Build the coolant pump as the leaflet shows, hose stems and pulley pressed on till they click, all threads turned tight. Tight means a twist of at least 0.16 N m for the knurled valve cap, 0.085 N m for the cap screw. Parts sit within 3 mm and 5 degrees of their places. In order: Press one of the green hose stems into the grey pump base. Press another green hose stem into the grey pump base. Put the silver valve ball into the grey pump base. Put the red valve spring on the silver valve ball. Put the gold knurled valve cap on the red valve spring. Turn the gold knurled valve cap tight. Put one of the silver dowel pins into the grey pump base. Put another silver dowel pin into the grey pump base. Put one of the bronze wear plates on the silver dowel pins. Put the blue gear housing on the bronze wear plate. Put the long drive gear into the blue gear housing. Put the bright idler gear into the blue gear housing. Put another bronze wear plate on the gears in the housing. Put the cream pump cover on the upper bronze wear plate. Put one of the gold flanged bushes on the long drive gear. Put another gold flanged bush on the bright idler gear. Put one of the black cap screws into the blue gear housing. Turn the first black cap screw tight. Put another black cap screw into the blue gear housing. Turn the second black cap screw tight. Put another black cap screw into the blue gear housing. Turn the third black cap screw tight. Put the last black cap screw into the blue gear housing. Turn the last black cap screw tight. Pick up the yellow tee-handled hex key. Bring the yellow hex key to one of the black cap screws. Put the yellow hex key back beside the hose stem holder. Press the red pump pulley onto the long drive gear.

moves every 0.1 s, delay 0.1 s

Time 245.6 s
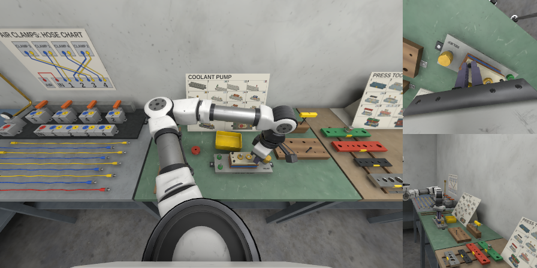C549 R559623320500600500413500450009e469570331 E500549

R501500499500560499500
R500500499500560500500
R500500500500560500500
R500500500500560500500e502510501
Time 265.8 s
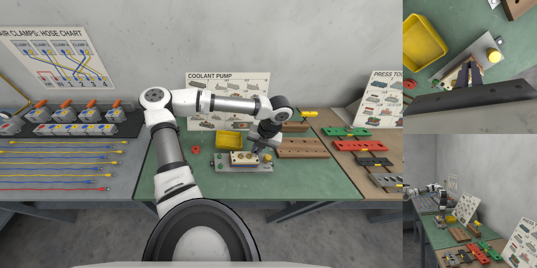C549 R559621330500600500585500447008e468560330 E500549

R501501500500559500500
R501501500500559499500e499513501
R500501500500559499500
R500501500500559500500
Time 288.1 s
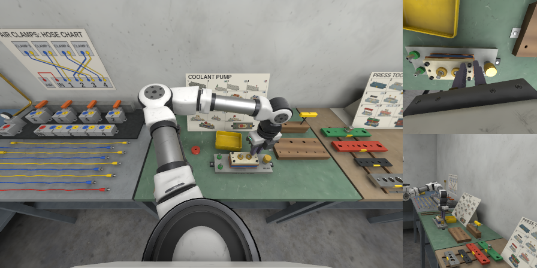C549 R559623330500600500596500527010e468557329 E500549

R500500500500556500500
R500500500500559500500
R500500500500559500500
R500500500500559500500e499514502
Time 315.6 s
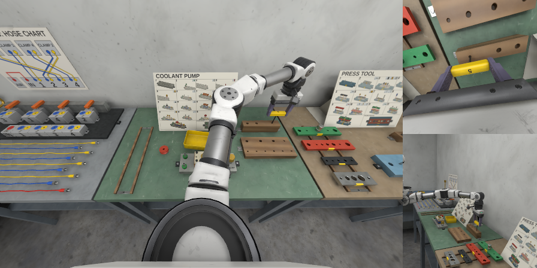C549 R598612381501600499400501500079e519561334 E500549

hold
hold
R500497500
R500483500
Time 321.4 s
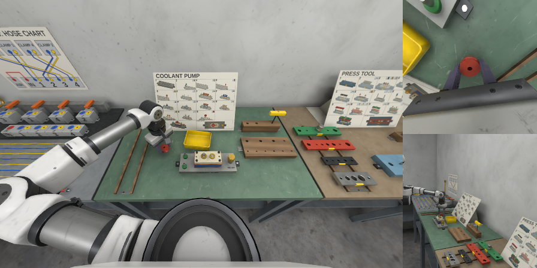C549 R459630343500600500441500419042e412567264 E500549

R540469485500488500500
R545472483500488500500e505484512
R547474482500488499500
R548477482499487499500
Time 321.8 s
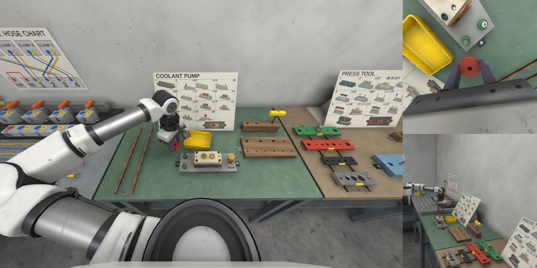C549 R478618335500600500457500410042e415559269 E500549

R548480482499487500500
R547484482500487500500
R544490483500488499500
R534500487500489499500
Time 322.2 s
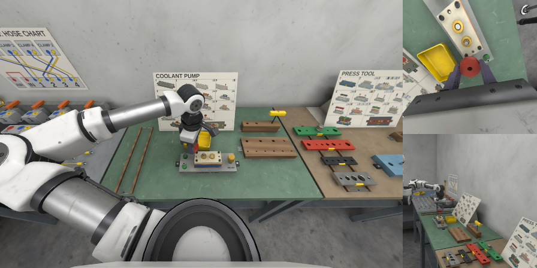C549 R497611328500600500475500403042e420550280 E500549

R523507492500491499500
R511506496500495499500
hold
hold
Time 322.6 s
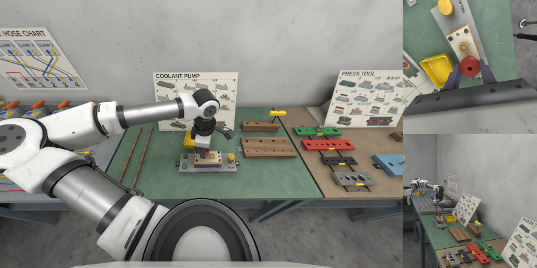C549 R504613325501600500483500401042e422549284 E500549

hold
R500504501
R500508501
R500511500
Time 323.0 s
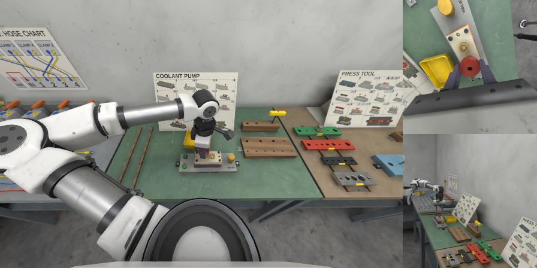C549 R504614325501600500483500401042e422549284 E500549

R500512500
R500510500
R500508500
R500508500
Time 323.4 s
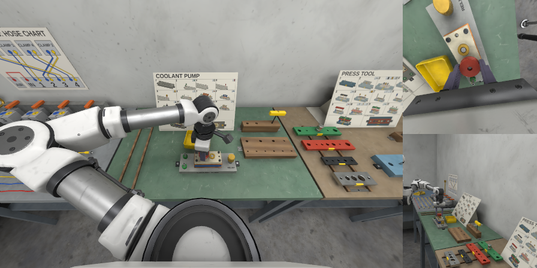C549 R504619325501600500483500401042e422551285 E500549

R500510500
R499512500
R499514500499500500500
R500514500
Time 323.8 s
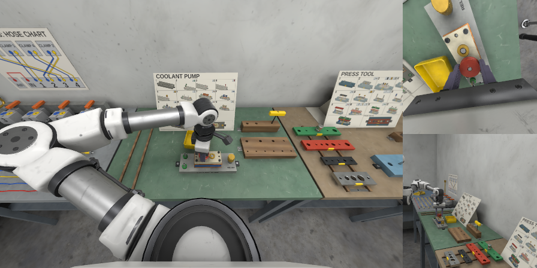C549 R504620326501600500483500401042e422552286 E500549

hold
hold
hold
R499508500
R499503500
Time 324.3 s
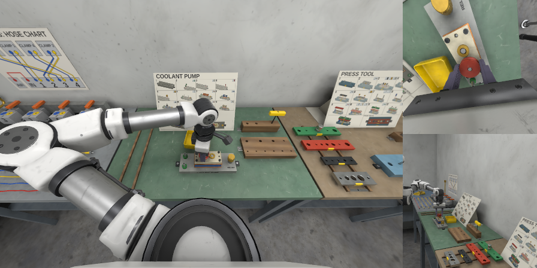C549 R504620326501600500483500401042e422552285 E500549

R500500500
R500499500
R500498500
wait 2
R500498500500500500513
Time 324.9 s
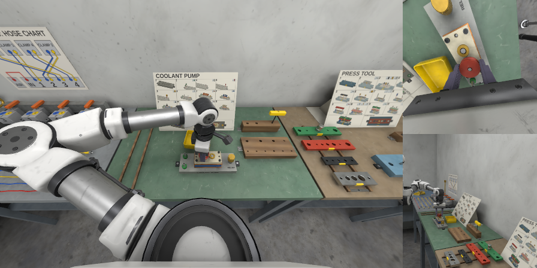C549 R504620325501600499483500401042e422552285 E500549

hold
hold
hold
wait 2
R500493500
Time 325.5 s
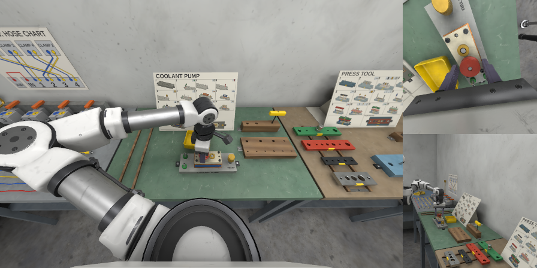C549 R504620325501600499483500401055e422552285 E500549

R500479500
R499468496500500500540
R500463488500500500540
R500460480500500500540
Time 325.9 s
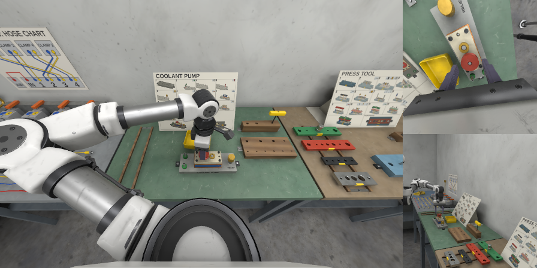C549 R503610324501600500483500401055e422547281 E500549

R500456475500500501540
R500456472500500500540
R501458471499500500534
R500466474
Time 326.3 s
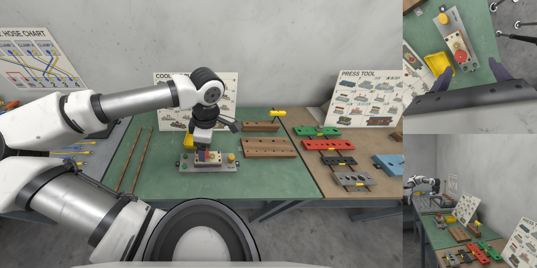C549 R503593315500600500483501401091e422541275 E500549

R500476479
R500487486
R500495493
hold
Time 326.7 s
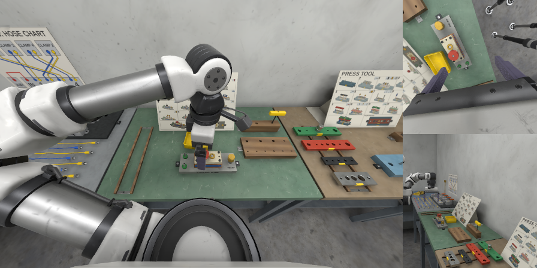C549 R503582305500600500483500401110e421538269 E500549

hold
hold
hold
hold
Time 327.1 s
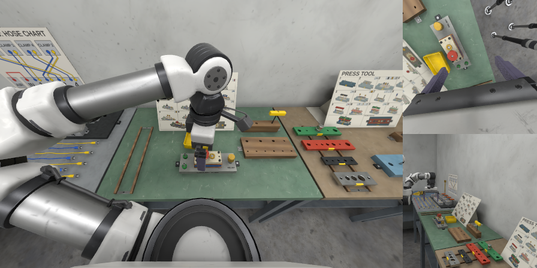C549 R503582305500600499483499401110e421538269 E500549

hold
hold
hold
hold
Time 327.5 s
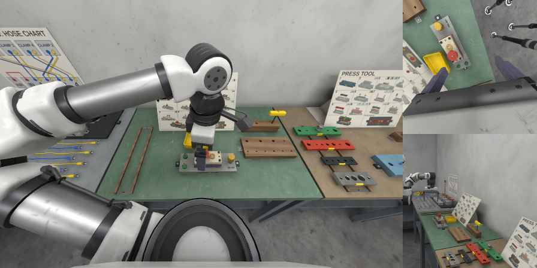C549 R503582305500600499483499401110e421538269 E500549

done
